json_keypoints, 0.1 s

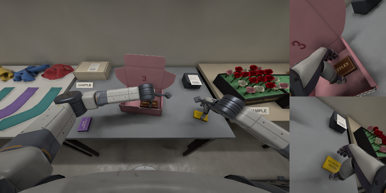R 441 -343 58, 0 -1 -100, 92 -39 0, 81, tips 15 -1 124, 21 95 125, 4 95 125, -12 95 122, -28 96 107. L 531 -40 39, 0 -1 -100, -99 14 0, 81, tips 15 1 125, 21 -95 126, 4 -95 126, -13 -94 121, -28 -95 106. Base. Head 0 50. Camera 127 0 562, 65 0 -76, 0 -100 0
{"right": {"points": [440.8, -342.3, 177.7, 394.2, -323.4, 57.7, 486.8, -362.5, 57.7], "thumb": [14.9, -0.7, 124.1], "index": [20.9, 95.0, 125.2], "middle": [4.0, 94.6, 125.0], "ring": [-12.4, 95.2, 121.8], "little": [-27.6, 95.6, 106.8]}, "left": {"points": [530.7, -38.7, 158.7, 481.1, -32.6, 38.5, 580.5, -47.1, 38.8], "thumb": [15.1, 0.7, 124.7], "index": [20.7, -94.7, 125.8], "middle": [3.9, -94.8, 125.7], "ring": [-12.8, -94.4, 121.4], "little": [-27.9, -95.4, 106.4]}, "base": [0.0, 0.0, 0.000], "head": [0.001, 0.869]}

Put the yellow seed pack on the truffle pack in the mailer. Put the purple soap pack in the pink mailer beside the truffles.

{"right": {"points": [440.7, -342.5, 177.6, 394.1, -323.6, 57.5, 486.7, -362.7, 57.6], "thumb": [15.7, -1.3, 124.2], "index": [20.9, 95.3, 125.3], "ring": [-12.4, 95.3, 121.8], "little": [-27.8, 96.6, 106.6]}, "left": {"points": [529.4, -36.2, 194.3, 479.5, -29.4, 74.2, 579.2, -44.4, 74.3], "thumb": [15.0, 0.7, 124.7], "index": [20.6, -95.3, 125.4], "middle": [4.0, -95.0, 125.7], "ring": [-12.7, -94.6, 121.3], "little": [-28.1, -95.7, 106.5]}, "head": [-0.002, 0.869]}
